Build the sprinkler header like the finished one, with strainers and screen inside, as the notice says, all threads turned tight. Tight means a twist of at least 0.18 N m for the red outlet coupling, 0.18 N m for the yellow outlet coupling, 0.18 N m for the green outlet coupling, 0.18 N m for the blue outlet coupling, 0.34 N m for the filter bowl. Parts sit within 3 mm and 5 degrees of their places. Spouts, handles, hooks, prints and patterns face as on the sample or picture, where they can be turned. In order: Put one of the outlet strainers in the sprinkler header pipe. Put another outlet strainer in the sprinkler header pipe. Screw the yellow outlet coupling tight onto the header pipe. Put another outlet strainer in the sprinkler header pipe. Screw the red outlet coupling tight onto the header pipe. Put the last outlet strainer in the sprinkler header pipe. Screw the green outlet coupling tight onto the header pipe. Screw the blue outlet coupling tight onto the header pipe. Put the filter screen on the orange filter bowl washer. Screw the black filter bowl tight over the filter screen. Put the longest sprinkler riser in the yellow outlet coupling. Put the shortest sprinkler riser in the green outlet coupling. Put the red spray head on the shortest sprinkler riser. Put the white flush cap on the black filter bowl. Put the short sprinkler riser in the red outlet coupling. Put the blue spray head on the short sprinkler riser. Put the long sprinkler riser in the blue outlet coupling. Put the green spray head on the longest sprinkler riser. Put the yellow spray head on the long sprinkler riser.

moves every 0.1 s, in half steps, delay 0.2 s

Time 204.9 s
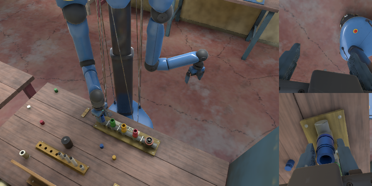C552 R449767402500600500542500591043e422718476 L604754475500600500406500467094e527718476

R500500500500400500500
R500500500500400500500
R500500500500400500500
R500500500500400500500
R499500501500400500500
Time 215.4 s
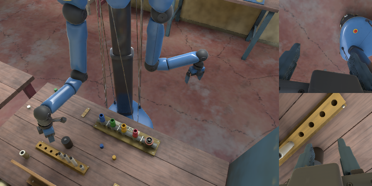C552 R378761364486599491444500583047e415714443 L604754475500600500406500467094e527718476

R406508448494470506500
R409508448494472506500
R421506455493476504500
R440506464494480503500
R463504478497486503500
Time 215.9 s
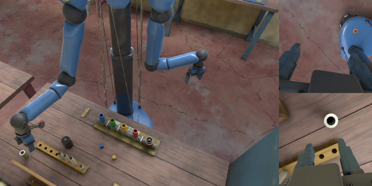C552 R350764349485597482422500562047e399703427 L604754475500600500406500467094e527718476

R486500492
R499498499499500501500
hold
hold
hold
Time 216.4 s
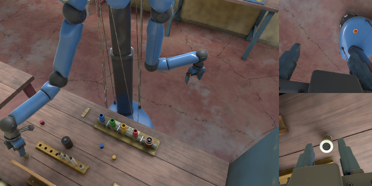C552 R343764345486597479417500556047e395700424 L604754475500600500406500467094e527718476

R500526500
R500550500
R500548500
R500534500
R500518500
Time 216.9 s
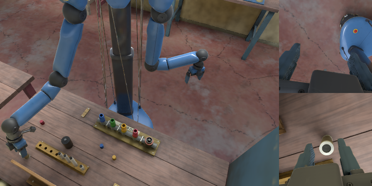C552 R343770345486597479417500556047e395700423 L604754475500600500406500467094e527718476

hold
hold
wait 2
R500500500500500500477
hold
hold
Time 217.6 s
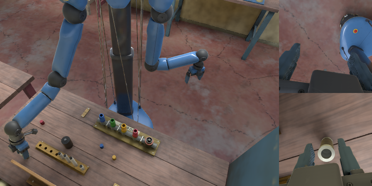C552 R343775345486597479417500556047e394699422 L604754475500600500406500467094e527718476

hold
hold
hold
R499490501
R499474501500500500497
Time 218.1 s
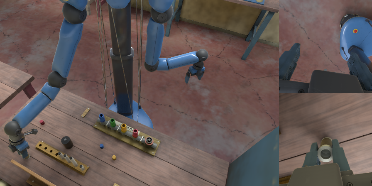C552 R343775345485597479417500556026e394699422 L604754475500600500406500467094e527718476

R506462500
R517454503
R524458504
R524472504500498500500
R518486501
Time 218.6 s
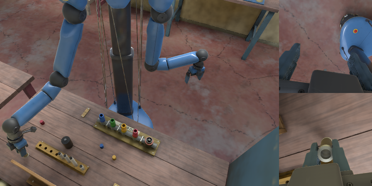C552 R345766345485597479417500556026e397702425 L604754475500600500406500467094e527718476

hold
hold
hold
hold
R525486502
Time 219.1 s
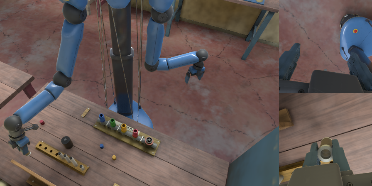C552 R348763346486597479416500555026e399703426 L604754475500600500406500467094e527718476

R552472506
R577464510
R591456510500498500500
R596456510
R596458510
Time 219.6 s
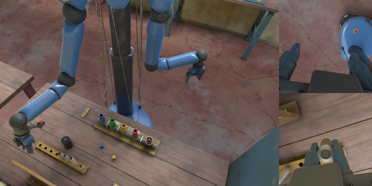C552 R358758347486597479416500555026e404707430 L604754475500600500406500467094e527718476

R598462511
R601468511501498499500
R603476511
R603480511
R605486510499498499500
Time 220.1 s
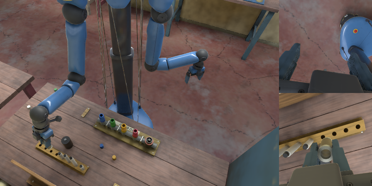C552 R388746350486597478416500554026e418712438 L604754475500600500406500467094e527718476

R606492511
R606498511501498499500
R605502512501498499500
R603506511
R605506510500498500500
